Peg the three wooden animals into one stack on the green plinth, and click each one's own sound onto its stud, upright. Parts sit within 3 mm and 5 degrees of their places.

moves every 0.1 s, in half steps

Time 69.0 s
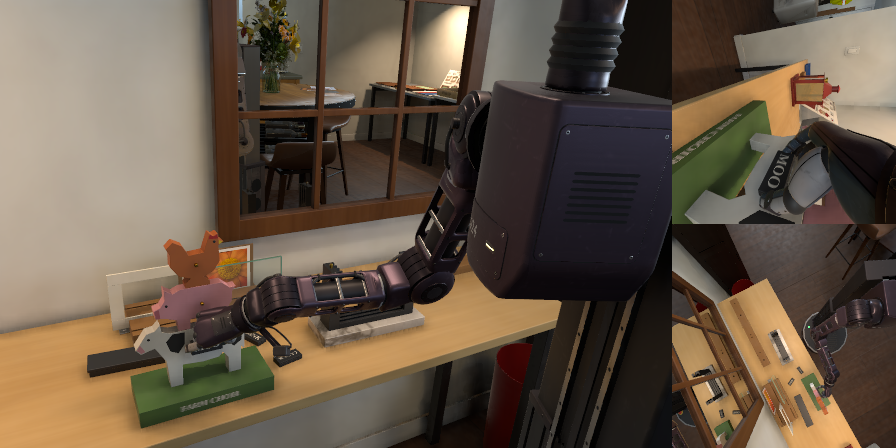C522 R450641449466572560412500452035t513507604i512571605m505538553r491536547l482535543e547603456

R496498506498500498500
R496498506
R498500504t500529495
R500502498504500502500
R504502490506500504500
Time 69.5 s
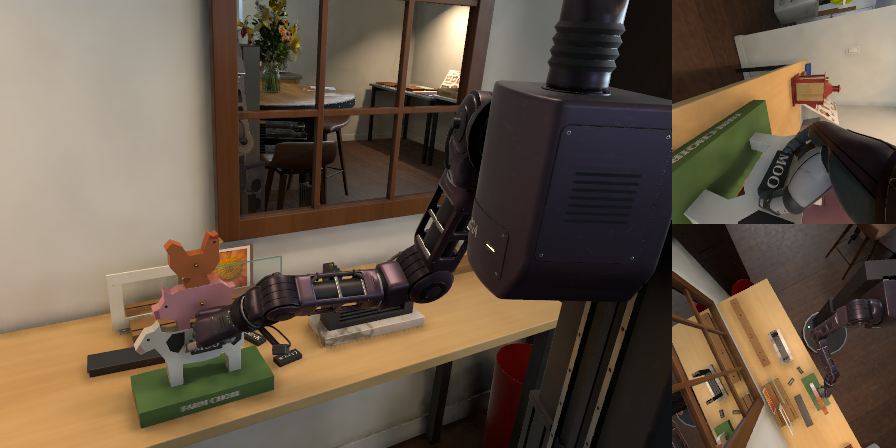C522 R449641450466572561412500452035t514507604i513571605m505538553r491536547l482535543e547603456

R508504484510500506500
R510504480512500508500
R508502484510500506500
hold
hold
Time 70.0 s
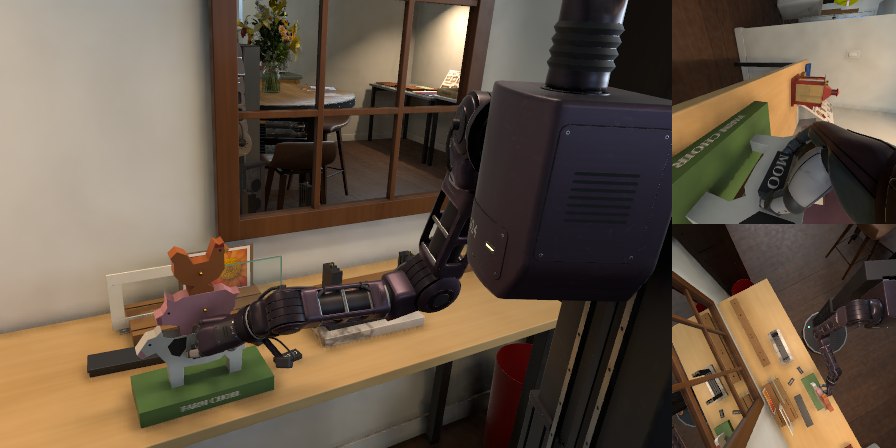C522 R451642447464566566412500452035t513507604i512571605m505538553r491536547l482535543e549604452

hold
R498498502498500500500t500515499i502485499
R498498504498500498500t501500500i500500501
R498498504498500498500t500498500i500502500
R500500500t500496500i499504500
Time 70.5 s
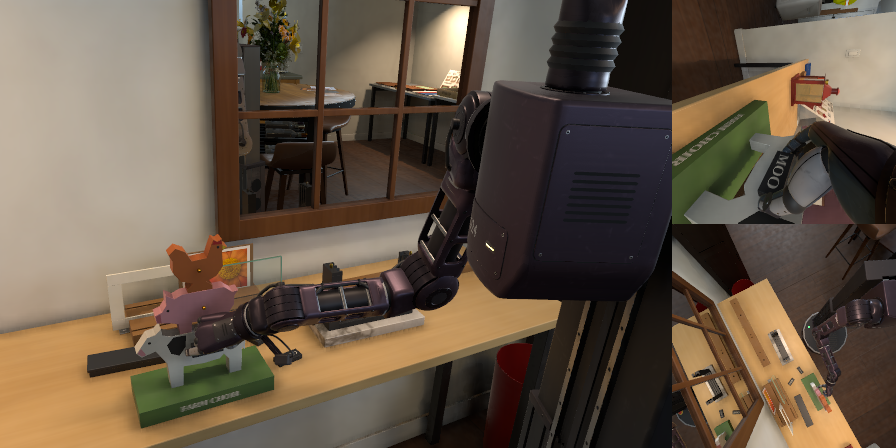C522 R450642448464567565412500452038t513505604i512573606m505538553r491536547l482535543e548604453

Rt500489499i500510499m500499502r500500501l500500501
Rt499489499i500511499m500499506r500499504l500500503
Rt499490499i500505500m500498506r500499503l500499503
Rt499498500m500499506r500499505l501498505
Rt500502500i500498500m500500504r500500503
